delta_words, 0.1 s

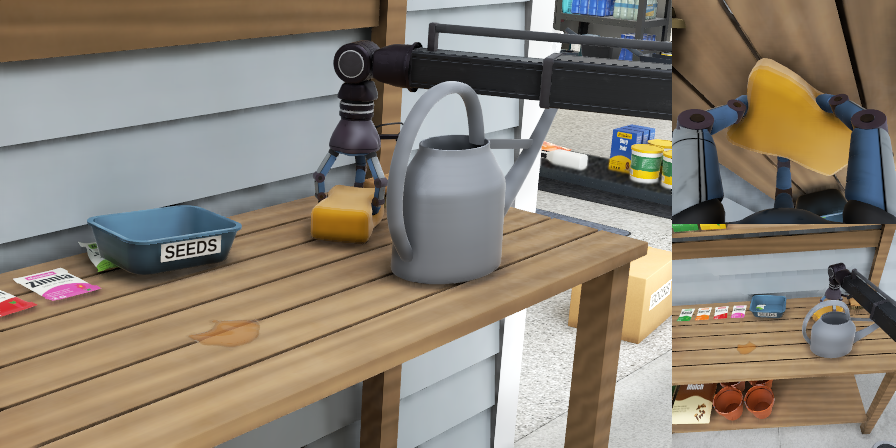R 48 523 1850, 0 100 -2, -23 -2 -97, 78, tips 0 -46 147, 41 24 147, -41 23 147. Camera 571, 1 29 96, 100 -4 0

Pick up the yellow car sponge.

R up 24 close 14t500503500i496498500m504498500
